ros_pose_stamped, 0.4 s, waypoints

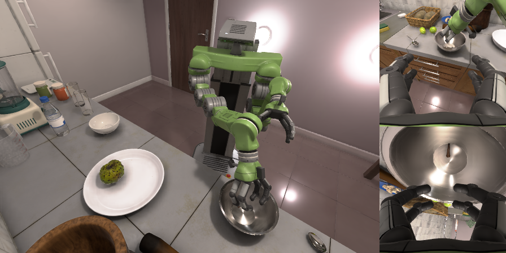R 777 137 80, 53 25 -81, -66 72 -21, 39, tips 18 -28 131, 18 27 131, -18 26 130, -18 -27 130. L 501 201 172, 89 -10 -44, -11 -99 0, 115, tips 18 65 147, 18 -65 147, -18 -65 147, -18 65 147. Camera 1094 2 612, -76 -19 -62, -26 97 3
right_pose: {position: {x: 0.7771, y: 0.1373, z: 0.0803}, orientation: {x: -0.376, y: 0.874, z: 0.010, w: 0.308}}
right_gripper: {position: 0.0389}
right_thumb: {thumb_x: 0.0179, thumb_y: -0.0282, thumb_z: 0.1311}
right_index: {index_x: 0.0184, index_y: 0.0267, index_z: 0.1305}
right_middle: {middle_x: -0.0184, middle_y: 0.0264, middle_z: 0.1302}
right_ring: {ring_x: -0.0184, ring_y: -0.0267, ring_z: 0.1301}
left_pose: {position: {x: 0.5012, y: 0.2010, z: 0.1717}, orientation: {x: 0.847, y: -0.045, z: 0.529, w: 0.030}}
left_gripper: {position: 0.1147}
left_thumb: {thumb_x: 0.0182, thumb_y: 0.0652, thumb_z: 0.1467}
left_index: {index_x: 0.0184, index_y: -0.0655, index_z: 0.1468}
left_middle: {middle_x: -0.0184, middle_y: -0.0649, middle_z: 0.1468}
left_ring: {ring_x: -0.0184, ring_y: 0.0653, ring_z: 0.1466}

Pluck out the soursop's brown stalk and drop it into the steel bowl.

right_pose: {position: {x: 0.7771, y: 0.1373, z: 0.0843}, orientation: {x: -0.376, y: 0.874, z: 0.011, w: 0.309}}
right_gripper: {position: 0.0402}
right_thumb: {thumb_x: 0.0179, thumb_y: -0.0277, thumb_z: 0.1302}
right_index: {index_x: 0.0184, index_y: 0.0276, index_z: 0.1303}
right_middle: {middle_x: -0.0184, middle_y: 0.0275, middle_z: 0.1299}
right_ring: {ring_x: -0.0184, ring_y: -0.0277, ring_z: 0.1298}
left_pose: {position: {x: 0.5008, y: 0.2013, z: 0.1709}, orientation: {x: 0.847, y: -0.047, z: 0.529, w: 0.030}}
left_gripper: {position: 0.1146}
left_thumb: {thumb_x: 0.0182, thumb_y: 0.0652, thumb_z: 0.1469}
left_index: {index_x: 0.0184, index_y: -0.0652, index_z: 0.1468}
left_middle: {middle_x: -0.0184, middle_y: -0.0652, middle_z: 0.1468}
left_ring: {ring_x: -0.0184, ring_y: 0.0658, ring_z: 0.1466}
